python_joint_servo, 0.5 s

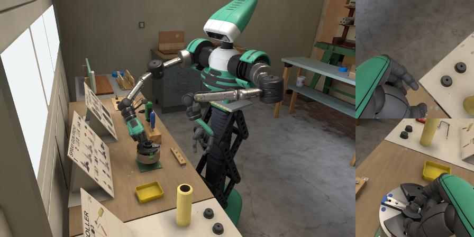R joints 77 18 -100 48 -44 61 127, 518 -20 133, -36 12 -92, 31 95 0, 6, tips 16 32 124, 16 62 126, 6 44 65, -10 42 58, -22 41 52. L joints 95 53 -105 101 76 -105 -159, 461 327 243, 44 17 -88, 77 -57 28, 13, tips 15 -27 124, 15 -66 125, 7 -44 74, -10 -40 66, -22 -39 60. Torso joints 415. Base. Camera 1074 958 832, -55 -71 -45, -80 60 3
right.servo_j([1.337, 0.311, -1.752, 0.834, -0.771, 1.059, 2.213])
right.gripper.move(0.006)
right.move_thumb(0.016, 0.032, 0.124)
right.move_index(0.016, 0.062, 0.126)
right.move_middle(0.006, 0.044, 0.065)
right.move_ring(-0.010, 0.042, 0.058)
right.move_little(-0.022, 0.041, 0.052)
left.servo_j([1.664, 0.933, -1.826, 1.769, 1.330, -1.828, -2.770])
left.gripper.move(0.013)
left.move_thumb(0.015, -0.027, 0.124)
left.move_index(0.015, -0.066, 0.125)
left.move_middle(0.007, -0.044, 0.074)
left.move_ring(-0.010, -0.040, 0.066)
left.move_little(-0.022, -0.039, 0.060)
torso.move(0.415)
base.move(0.000, 0.000, 0.000)

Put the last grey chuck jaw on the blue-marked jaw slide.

right.servo_j([1.480, 0.620, -1.769, 1.239, -0.807, 1.062, 2.314])
right.gripper.move(0.012)
right.move_thumb(0.015, 0.028, 0.125)
right.move_index(0.015, 0.066, 0.126)
right.move_middle(0.006, 0.044, 0.072)
right.move_ring(-0.010, 0.041, 0.064)
right.move_little(-0.021, 0.039, 0.058)
left.servo_j([1.664, 0.933, -1.826, 1.770, 1.330, -1.829, -2.769])
left.move_middle(0.006, -0.043, 0.073)
left.move_ring(-0.010, -0.040, 0.065)
